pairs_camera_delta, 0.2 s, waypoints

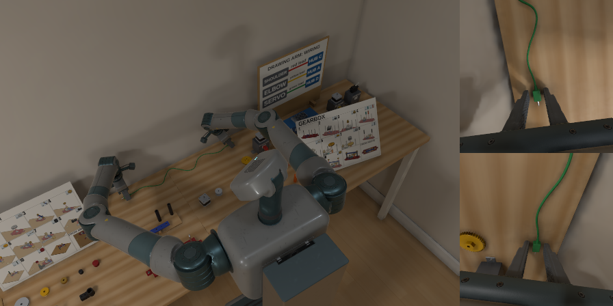R 1 -53 1939, 37 36 86, -54 -67 51, 33. L -494 199 1755, 6 58 81, 52 68 -52, 33. Base. Camera 1435, -6 -66 -75

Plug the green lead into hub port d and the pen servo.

R: position x=+0 y=+0 z=+0 grip=-33 | L: position x=+0 y=+0 z=+1 grip=-33 | base forward=+0 left=+0 turn_left=+0.0
